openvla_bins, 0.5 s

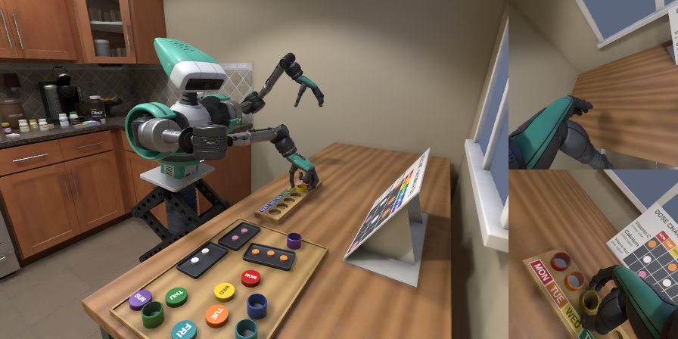R 184 61 1065, -4 94 33, 97 12 -21, 51, tips 15 14 124, 24 79 125, 6 79 125, -10 40 63, -22 40 56. L 258 -309 1307, 1 94 34, -100 0 1, 96, tips 15 12 123, 21 -106 124, 4 -106 125, -13 -107 122, -28 -104 102. Base. Camera 464, 0 -94 -34

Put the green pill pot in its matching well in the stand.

105 101 80 128 128 128 127 128 130 128 128 127 128 128 128 128 128 128 129 128 128 130 128 128 128 128 128 128 255 128 128 128 128 128 128 128 128 128 128 128 128 128 128 128 128 128 128
